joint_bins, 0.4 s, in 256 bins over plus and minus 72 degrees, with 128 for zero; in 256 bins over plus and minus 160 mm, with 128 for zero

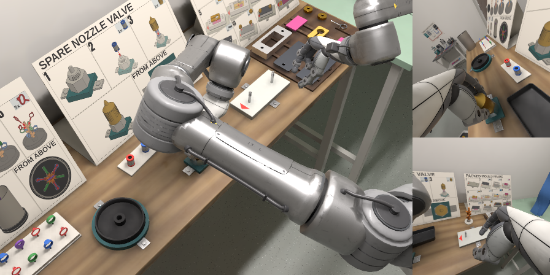R joints 80 40 -50 123 -128 102 -62, 535 14 1042, 18 43 -89, 93 -38 0, 19, tips 15 26 134, 17 76 135, 7 47 81, -10 44 71. L joints 97 55 -104 91 -85 102 -16, 564 283 919, 0 0 -100, 40 -91 0, 28, tips 15 -29 134, 26 -72 135, 6 -74 135, -11 -47 60. Torso joints 657. Camera -91 665 1887, 53 -33 -78, -53 -85 0

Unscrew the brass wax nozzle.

128 128 128 128 128 128 128 47 128 128 128 128 128 128 128 128 128 128 128 128 122 130 124 106 169 126 183 33 128 128 128 128 128 128 128 128 128 128 128 128 129
